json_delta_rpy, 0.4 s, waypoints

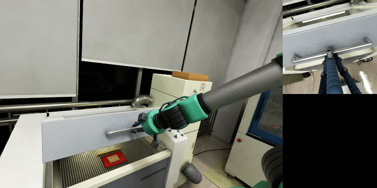R 565 130 371, 80 0 -60, 30 -87 40, 23. Camera 61 487 710, 79 -57 -23, -55 -82 13

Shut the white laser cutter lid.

{"arm": {"position": {"x": -15.9, "y": -2.5, "z": -104.0}, "rotation": {"roll": -0.1, "pitch": -0.3, "yaw": -0.2}, "grip": 0.10}}
